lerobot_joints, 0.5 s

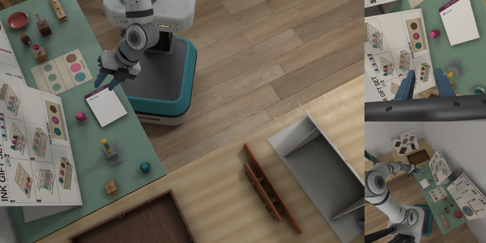R joints -16 15 121 -55 49 35, 538 -4 257, 31 -55 -77, -23 75 -62, 36. Torso joints 502. Base. Camera 1018 297 1206, -38 -5 -92, -13 99 0
{"j1.pos": -16.2, "j2.pos": 15.0, "j3.pos": 120.7, "j4.pos": -54.6, "j5.pos": 49.2, "j6.pos": 35.5, "grip.pos": 32, "t1.pos": 501.9, "forward.pos": 0.0, "left.pos": 0.0, "turn_left.pos": 0.0}

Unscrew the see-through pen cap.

{"j1.pos": -7.1, "j2.pos": 15.7, "j3.pos": 116.5, "j4.pos": -31.0, "j5.pos": 33.8, "j6.pos": 67.3, "grip.pos": 32, "t1.pos": 501.9, "forward.pos": 0.1, "left.pos": 0.0, "turn_left.pos": 0.0}
